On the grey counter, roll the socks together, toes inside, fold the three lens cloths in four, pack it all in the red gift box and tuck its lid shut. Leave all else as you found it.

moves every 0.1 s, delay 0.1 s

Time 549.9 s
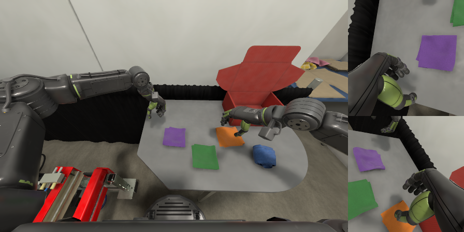C548 R559599322495600508443491582050t515514625i521579625m504579625r487580622l472581610e631562248 L477611352471594481422465447045t515483624i521423625m504422625r487423622l473420609e408546307 E500548

L534502488498513503500
L536504487498513504500
L536506488498513504500
L536507488498513504500
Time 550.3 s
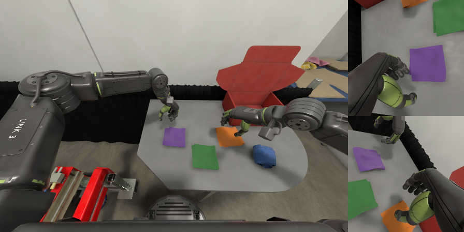C548 R559599322495600508443491582050t515514625i521579625m504579625r487580622l472581610e631562248 L492612347461591485416459464045t515483624i521423625m504422625r487423622l473420609e421546312 E500548

L534508488498513504500e539502507
L532509489499513504500
L529510490499513504500
L524513491499513505500
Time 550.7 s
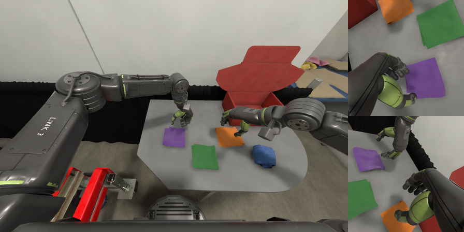C548 R558600322495600508443491582050t515514625i521579625m504579625r487580622l472581610e631562248 L508617342452587491414451485045t515483624i521423625m504422625r487423622l473420609e441549315 E500548

L520517492500514505500
L516521494500514505500
L511528495500512505500e525529497
L506531496500509504500e518536496
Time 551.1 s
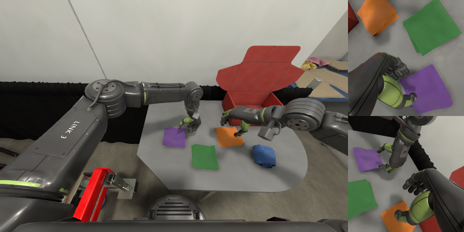C548 R558600322495600508443491582050t515514625i521579625m504579625r487580622l472581610e631562248 L514625340445584500416445500045t515483624i521423625m504422625r487423622l473420609e452553315 E500548

L502527497500505502500e509532495
L499517499e503523496
L498508499
hold
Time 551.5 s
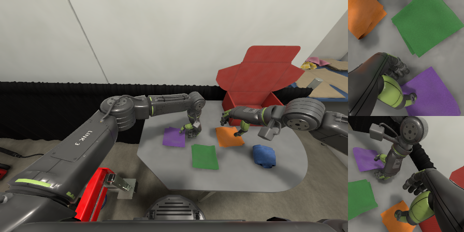C548 R558600322495600508443491582050t515514625i521579625m504579625r487580622l472581610e631562248 L515635340443582503418443506045t515483624i521423625m504422625r487423622l473420609e456566313 E500548

hold
hold
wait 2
L498499499
hold
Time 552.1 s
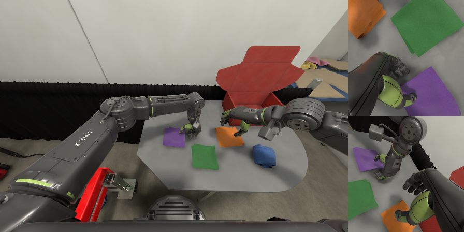C548 R558600322495600508443491582050t515514625i521579625m504579625r487580622l472581610e631562248 L515635340443582504418443506045t515483624i521423625m504422625r487423622l473420609e456567313 E500548

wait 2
L498499499t500497500i500501500m500501500r500502500l500503500
L497500499t500492500i500504500m500502500r500505500l500505500e499506499
L496501499t500495500m500505500l500504500e497510498
L496502499t500496500i500504500m500505500r500505500l500504500e498509498
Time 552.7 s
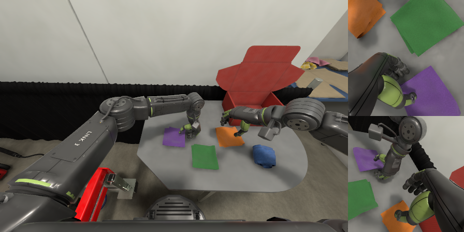C548 R558600322495600508443491582050t515514625i521579625m504579625r487580622l472581610e631562248 L515636340443582504418443506039t515479624i521425625m504424625r487426622l473424609e454569313 E500548

L496501499t500498500i500504500m500505500r500504500l500504500
L497501499t500497500i500504500m500505500r500505500l500504500
L497501499t500497500i500504500m500505500l500504500
L497501499t500497500i500504500m500505500r500505500l500505500
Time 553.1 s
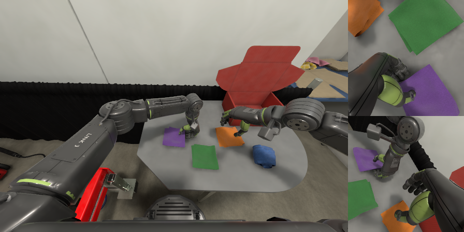C548 R558600322495600508443491582050t515514625i521579625m504579625r487580622l472581610e631562248 L513637340443582504418443506030t515476624i521430625m504430625r487431622l472428609e453571313 E500548

L497501499t500497500i500504500m500505500l500505500
L497501499t500497500i500504500m500505500r500505500l500505500
L496500499t500502500i500504500m500505500r500504500l500504500
L496500499i500504500m500505500r500506500l500506500
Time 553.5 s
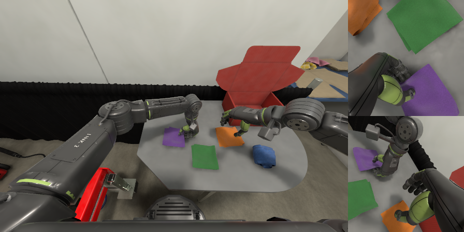C548 R558600322495600508443491582050t515514625i521579625m504579625r487580622l472581610e631562248 L513638340443582504418443506023t515473624i521434625m504435625r487435622l472433609e453571313 E500548

L497501500i500504500m500504500r500504500
L497501499i500504500m500505500r500505500l500506500
L499501499i500504500m500504500
Li500504500m500505500r500506500l500506500
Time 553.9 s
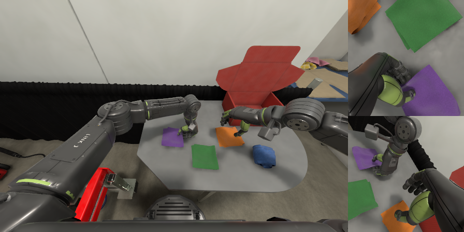C548 R558600322495600508443491582050t515514625i521579625m504579625r487580622l472581610e631562248 L512638340443582504418443506020t515475624i521439625m504441625r487441622l472439610e452571313 E500548

L501499499i500504500m500505500r500506500l500506500
L500497499i500505500m500506500r500506500l500506500
Li500505500m500506500r500506500l501506500
Li500505500m500506500r500505500
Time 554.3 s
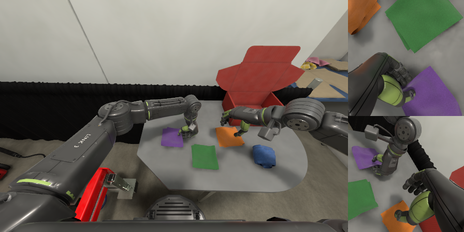C548 R558600322495600508443491582050t515514625i521579625m504579625r487580622l472581610e631562248 L512638340443582504418443506015t515476624i521444625m504447626r487448622l472447610e452571312 E500548

Li500505500m500505500
Li500505499
Li500505498
Lt500490499i499503499m500502499
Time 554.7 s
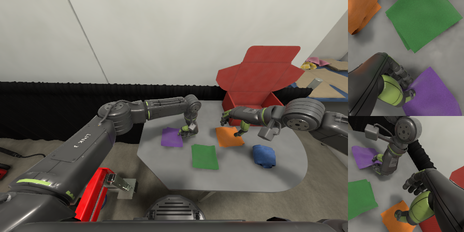C548 R558600322495600508443491582050t515514625i521579625m504579625r487580622l472581610e631562248 L512638340443582504418443506009t515476624i521450626m504453626r487453622l473451610e452571313 E500548

Lt500491500i500502500m500500499
Lt500491500
Lt500495500m500499500
Lt500494501
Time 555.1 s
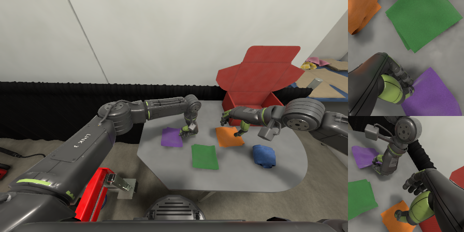C548 R558600322495600508443491582050t515514625i521579625m504579625r487580622l472581610e631562248 L512638340443582504418443506000t515467624i521454624m504454625r487453622l473451610e452571313 E500548

Lt500495500
Lt500494500
Lt500492499
Lt500498499i500495501m500491500r500492500l499496500
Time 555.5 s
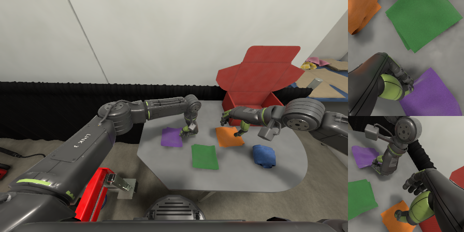C548 R558600322495600508443491582050t515514625i521579625m504579625r487580622l472581610e631562248 L512638340443582504418443506000t515463625i521453624m504454625r487453622l473451610e452571313 E500548

L500498499500500498500t500501499i501490501m500489500r500490500l500493500
L500496499500500495500t500499499i500493501m500493500r500493500
L500495499500500492500t500507500i500488501m500490501r501492499l500489500
L500495499500499491500t500504500i499494500m500496500r500495500l500495499
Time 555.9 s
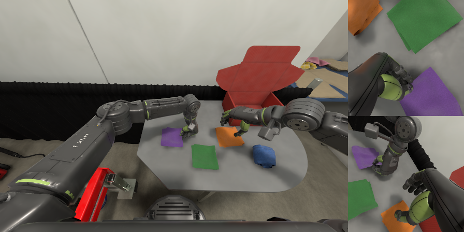C548 R558600322495600508443491582050t515514625i521579625m504579625r487580622l472581610e630562248 L512637340447585504416447506002t515462624i522446626m504444625r487444622l473444610e449572313 E500548

L499496499500499490500t500510500i499490499m500490500r500491500l500491500
L498497499500499489500t500503500i500497499m500497500r500496500l500496500
L497499499499499489500t500508500i500492500m500492500r500492500l500491500
L497499499499499489500t500504500i500496500m500497500r500496500l500494500
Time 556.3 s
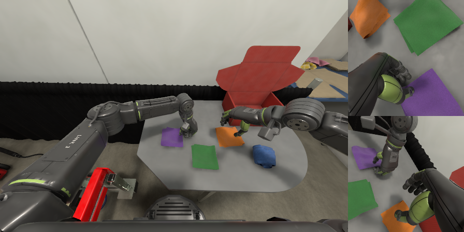C548 R558600322495600508443491582050t515514625i521579625m504579625r487580622l472581610e631562248 L513637340460592503408460505018t515470624i521437625m504436625r487437621l472435609e441574312 E500548

L496500499500499489500t500507500i500492500m500493500r500492500l500492500
L496500500500499490500t500503500i500496500m500497500r500497500l500496500
L496502499500500490500t500505500i500495500m500495500r500495500l500495500
L497503499500500490500
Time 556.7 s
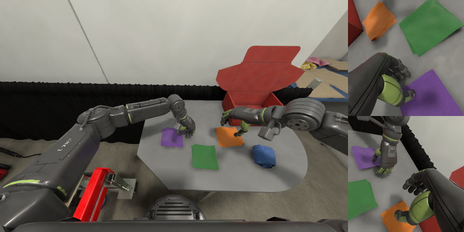C548 R558600322495600508443491582050t515514625i521579625m504579625r487580622l472581610e631562248 L512637340475597501403475504031t515476624i521430625m504430625r487430622l472428609e432578310 E500548

L498504499499499492500l500498500
L498503500499499494500
L498502499
L499500499
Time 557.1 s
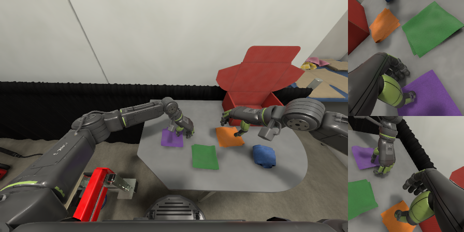C548 R558600322495600508443491582050t515514625i521579625m504579625r487580622l472581610e631562248 L512639340485599500401485504036t514479624i521428625m504427625r487427622l472425609e429581309 E500548

hold
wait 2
L499500499
L499501499
L499502499
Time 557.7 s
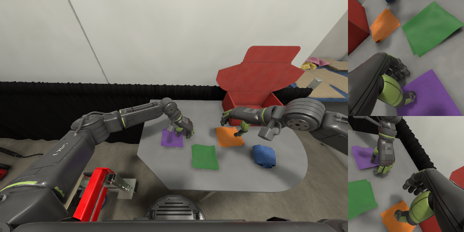C548 R558600322495600508443491582050t515514625i521579625m504579625r487580622l472581610e631562248 L512640340486599500401486504036t514479624i521428625m504427625r487427622l472425609e429582308 E500548

L499501499
L499502499
hold
hold
L498501499
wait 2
Li500498501m501500500
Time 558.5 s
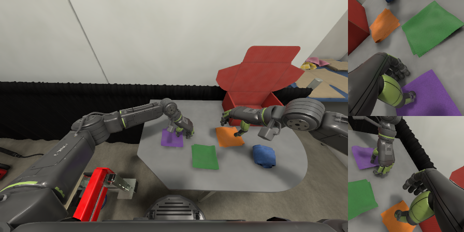C548 R558600322495600508443491582050t515514625i521579625m504579625r487580622l472581610e631562248 L512640340486599500401486504036t514479624i521429625m504428625r487427622l472425609e429582308 E500548

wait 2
Lt501497500i500501500r500503500l500503500
L497501499t501491499i500504500m499502500
L496501499500500502500t501486497i500507498m499503499r500505500l500505500
L496501499t502481495i500510498m500506499
L496500499t501488497m500505499r500505500l500505500
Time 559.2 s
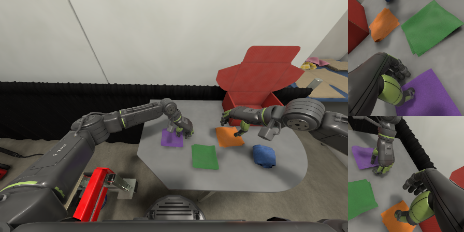C548 R558600322495600508443491582050t515514625i521579625m504579625r487580622l472581610e631562248 L512640340485599500401485504022t515469623i521434624m504430625r487431622l472429609e429582308 E500548

L496499499501500501500t501490497i500506499m500505499r500505500l500504500
L497499499t500497500i500503500m500503500r500505500l500505500
L497499499500500501500t500495499i500504499m500504500r500504500l500504500
L497499499t498509505i500498502m500502502r500504500l500504500
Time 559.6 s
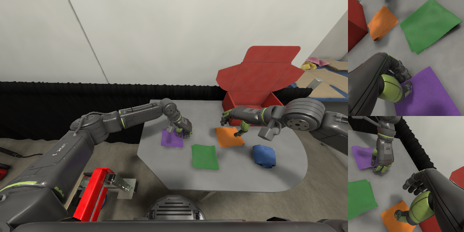C548 R558600322495600508443491582050t515514625i521579625m504579625r487580622l472581610e631562248 L510640340483599501401483503004t517457620i521441623m504436624r487437622l472435609e428582308 E500548

L497499500500500501500t498508504i500499502m500502501
L497500500t499507504m500503501r500504500l500504500
L497501499500500501500t500500501i500503500m500504500
L496501499500500502500t500497500i500504500m500505500r500505500l500506500
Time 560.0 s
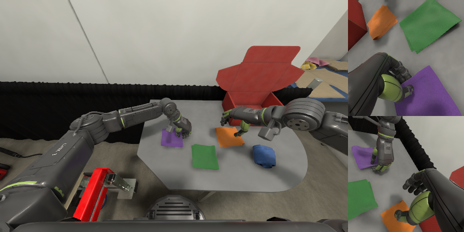C548 R558600322495600508443491582050t515514625i521579625m504579625r487580622l472581610e631562248 L510640340483598501402483504010t515465624i521440625m504439625r487441622l472439609e428581308 E500548

L496501499t500495500m500505500r500505500l501506500
L497500499t500496500i500503500m500505500r500505500l501506500
Lt500496500i500503500m500505500r500506500l501506500
L498500499t500495500i500504501m500505500r500506500l500506500
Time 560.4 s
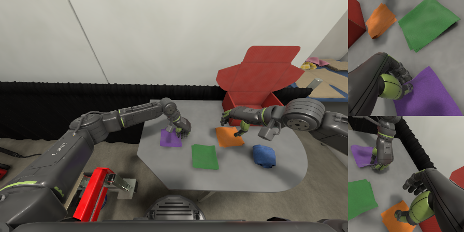C548 R558600322495600508443491582050t515514625i521579625m504579625r487580622l472581610e631562248 L509640340481598501402481503002t515461625i521444625m504444625r487446622l473445610e428581309 E500548

Lt500494500m500505500r500506500
Lt500493499i500506499m500506499
Lt500497499i500507498m500507499
Lt501488496m500504498
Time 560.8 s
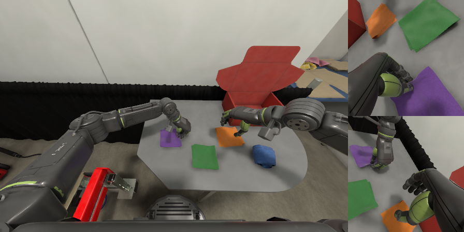C548 R558600322495600508443491582050t515514625i521579625m504579625r487580622l472581610e631562248 L509640340481598501402481503000t515462626i521447626m504448627r487453622l472451610e428581309 E500548

Lt502480493i499511497m501506497
Lt502473490i498513495m501506496
Lm501507496
Lt502473490
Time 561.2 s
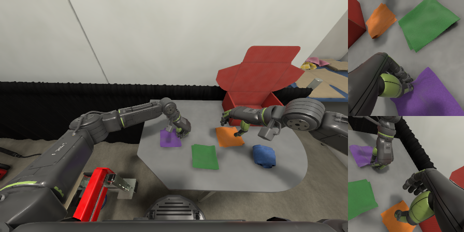C548 R558600322495600508443491582050t515514625i521579625m504579625r487580622l472581610e631562248 L509640340481598501402481503000t515462626i521449626m504448626r487453622l472451610e428581309 E500548

hold
L498497499i500513495
L498492499m500507496
L497486500
L496480499t503473490
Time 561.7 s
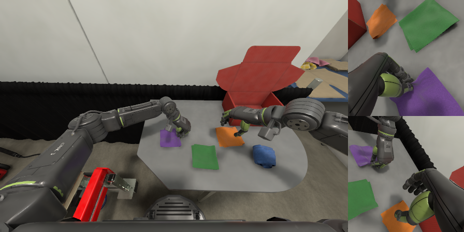C548 R558600322495600508443491582050t515514625i521579625m504579625r487580622l472581610e631562248 L508638340481598501402481504000t514462626i522449626m504449626r487453622l472451610e428580309 E500548

L494477499t503473490
L494477500m501508497
L492479500
L490479500499499499500
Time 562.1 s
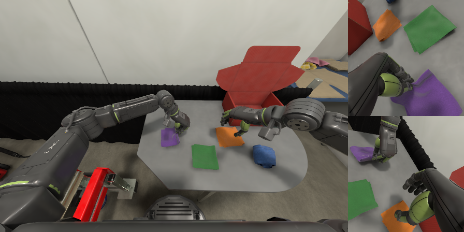C548 R558600322495600508443491582050t515514625i521579625m504579625r487580622l472581610e631562248 L506629340481598501402481504000t514461626i522449626m503449626r487453622l472451610e425576309 E500548

L490479500t504473490
L490479500500499499500
L490479501
L490479501i497513495
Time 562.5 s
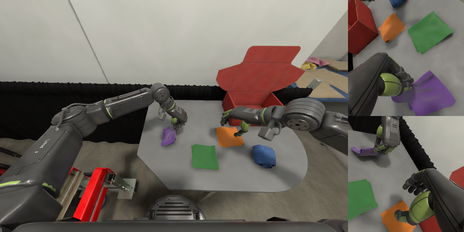C548 R558600322495600508443491582050t515514625i521579625m504579625r487580622l472581610e631562248 L502619341482598500402482502000t514461626i522449626m503449627r487453622l472451610e420572309 E500548

L491479500500499499500
L493478500t504473490e493489500
L493478501500499499500e494486501
L493478501
